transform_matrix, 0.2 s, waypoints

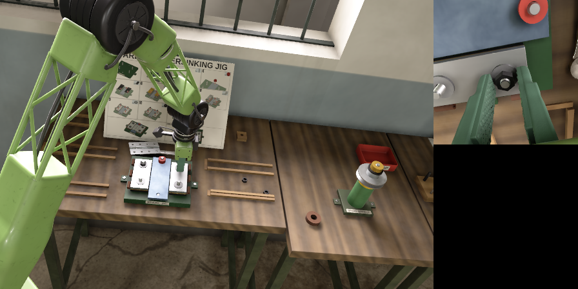R 696 60 45, 0 0 -100, 68 74 0, 25. Base. Camera 17 -529 1003, 60 42 -68, 67 -73 15
matrix: -0.737 0.676 0.000 0.696 0.676 0.737 0.003 0.060 0.002 0.002 -1.000 0.045; gripper: 0.025
base: 0.000 0.000 0.000

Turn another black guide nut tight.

matrix: -0.731 0.683 0.000 0.696 0.683 0.731 0.003 0.060 0.002 0.002 -1.000 0.045; gripper: 0.000
